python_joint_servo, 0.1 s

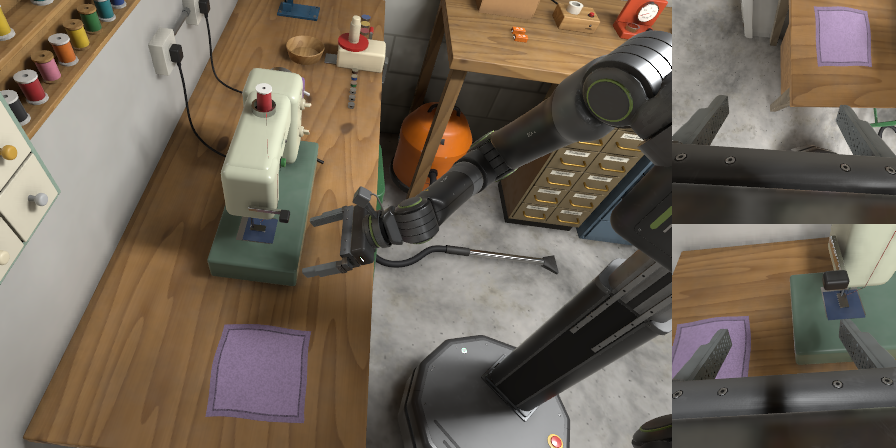R joints -17 26 118 -21 -65 -120, 410 -478 198, 60 -58 -55, -70 -71 0, 110. L joints 36 -16 89 15 -99 154, 590 -34 295, 26 -50 -82, -75 -64 15, 110. Torso joints 869. Camera 733 -125 891, -45 -42 -79, -77 64 10
right.servo_j([-0.293, 0.461, 2.066, -0.365, -1.143, -2.099])
right.gripper.move(0.110)
left.servo_j([0.628, -0.274, 1.551, 0.257, -1.731, 2.683])
left.gripper.move(0.110)
torso.move(0.869)

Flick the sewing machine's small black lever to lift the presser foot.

right.servo_j([-0.250, 0.484, 1.980, -0.350, -1.110, -2.075])
left.servo_j([0.629, -0.273, 1.549, 0.257, -1.730, 2.683])
